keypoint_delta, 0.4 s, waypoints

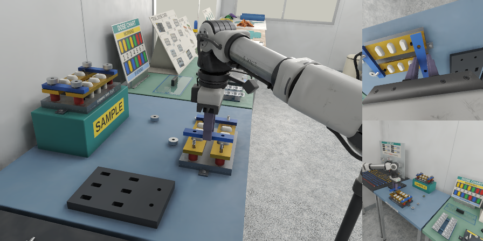R 78 328 618, 0 100 0, -24 0 -97, 21. Base. Camera 429, 2 44 90, 100 -4 0

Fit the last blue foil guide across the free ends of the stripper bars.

R499505499497500480507501521 B500500500
